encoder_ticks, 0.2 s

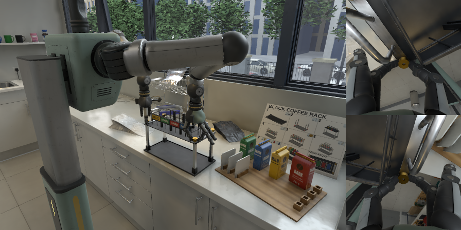R joints 104 57 -123 126 -68 -6 -137, 404 -282 203, 1 0 -100, 38 -92 0, 18, tips 0 -19 144, 23 90 139, 0 17 146, -23 89 140. L joints 104 19 -121 121 -61 -1 -118, 394 75 203, -1 -1 -100, -59 -81 1, 18, tips 0 19 144, 23 -88 140, 0 -16 145, -23 -89 140. Torso joints 871. Base. Camera -325 -874 661, 66 67 -34, 71 -71 -2
3234,2696,647,3480,1271,1976,489,18,0,-19,144,23,90,139,0,17,146,-23,89,140,3230,2269,675,3427,1359,2034,705,18,0,19,144,23,-88,140,0,-16,145,-23,-89,140,871,0,0,2048

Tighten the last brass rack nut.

3222,2701,664,3478,1262,1976,657,3,0,-16,143,23,90,140,0,13,144,-23,90,139,3241,2262,663,3426,1373,2045,523,3,0,17,143,23,-92,138,0,-12,144,-23,-90,139,871,0,0,2048
